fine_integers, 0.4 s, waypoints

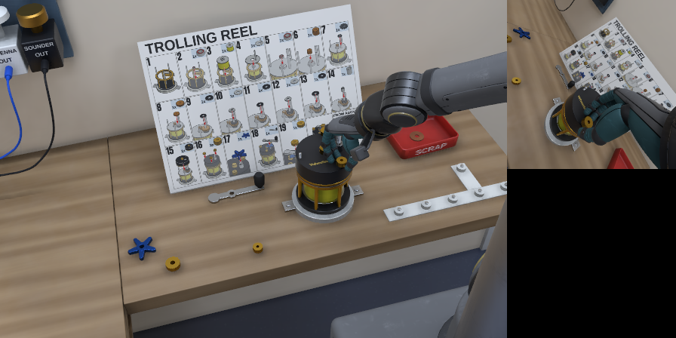R 446 76 962, -1 -1 -100, 91 41 -1, 22, tips 12 22 104, 21 56 105, 5 56 105. Base. Camera -220 350 1658, 70 -13 -70, -23 -97 -6
44550,7554,96241,-17071,-26365,178,2150,1194,2212,10428,2056,5642,10542,473,5603,10510,0,0,0

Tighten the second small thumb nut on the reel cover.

44682,7372,96464,-3446,-31234,94,2213,1296,2217,10428,2048,5621,10545,573,5703,10510,2,-13,-1
